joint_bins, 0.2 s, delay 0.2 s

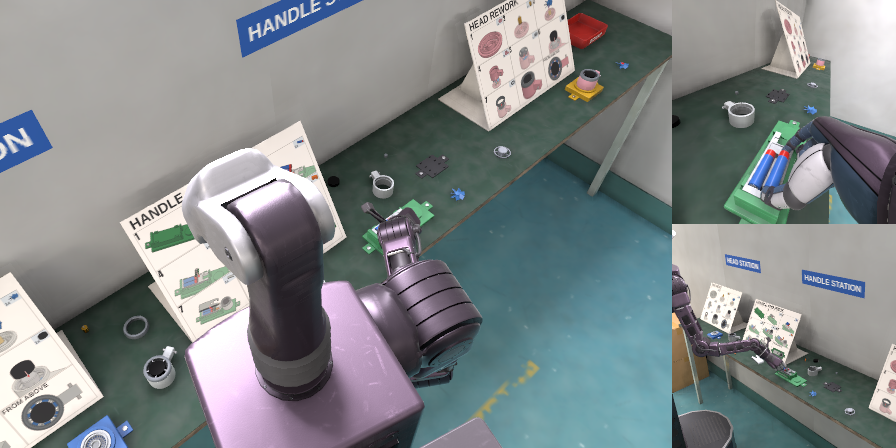R joints 6 12 20 83 -11 -50 72, 492 -404 48, 49 12 -87, 25 -97 1, 29, tips 13 11 104, 12 68 105, 5 38 53, -8 36 47, -18 35 43. Torso joints 743. Base. Camera -155 56 1025, 56 -28 -78, -45 -89 0

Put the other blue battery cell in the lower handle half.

127 128 128 133 129 124 127 46 128 128 128 128 128 128 128 128 128 128 128 128 128 128 128 128 128 128 128
